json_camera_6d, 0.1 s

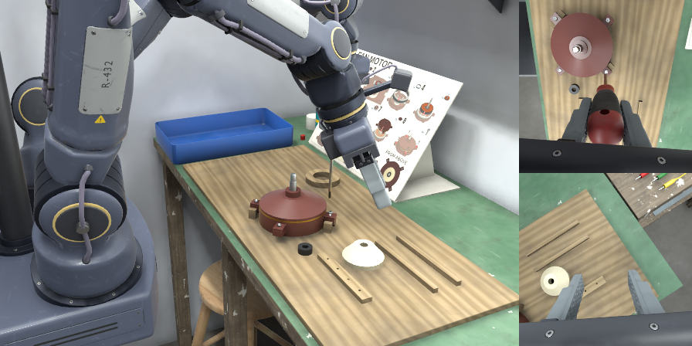R 175 24 789, 44 83 34, -8 41 -91, 52. L 141 -96 1017, 0 91 41, 94 -14 31, 33. Base. Camera 568, 0 -91 -41
{"right": {"position": [0.175, 0.024, 0.789], "rotation": [0.894, -0.371, -0.250, -0.083, 0.410, -0.908], "gripper": 0.052}, "left": {"position": [0.141, -0.096, 1.017], "rotation": [-0.340, -0.382, 0.859, 0.940, -0.140, 0.310], "gripper": 0.033}, "base": [0.000, 0.000, 0.000]}

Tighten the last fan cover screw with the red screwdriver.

{"right": {"position": [0.175, 0.024, 0.789], "rotation": [0.894, -0.372, -0.249, -0.083, 0.409, -0.909], "gripper": 0.052}, "left": {"position": [0.142, -0.094, 1.016], "rotation": [-0.493, -0.350, 0.796, 0.870, -0.208, 0.447], "gripper": 0.001}, "base": [0.000, 0.000, 0.000]}
